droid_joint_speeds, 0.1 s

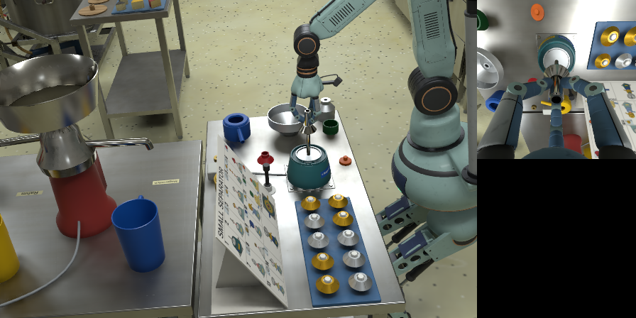R joints 6 -5 126 1 49 -66, 317 -33 227, 0 0 -100, 50 86 -1, 14, tips 0 -15 146, 13 7 146, -13 7 146. Torso joints 183. Base. Camera 488 1333 1063, 3 -82 -58, -100 2 -9

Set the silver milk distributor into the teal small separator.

[-0.01, 0.24, 0.14, 0.00, -0.38, 0.00, 1.00, 0.000, 0.000, 0.000, 0.000, 0.000, 0.000, 0.000, 0.000, 0.000, 0.000, 0.000, 0.000, 0.00]
